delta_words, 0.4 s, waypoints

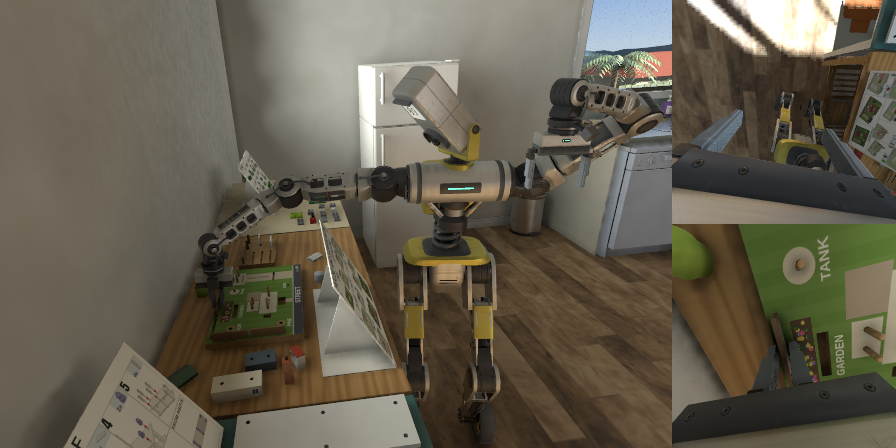R -416 718 1094, -5 100 -1, 99 5 10, 16. L 512 316 939, 0 100 0, -100 0 7, 110. Base. Camera 1540, -2 39 92, 100 5 0

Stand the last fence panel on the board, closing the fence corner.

R up 30 away 8 L right 0 B500500500
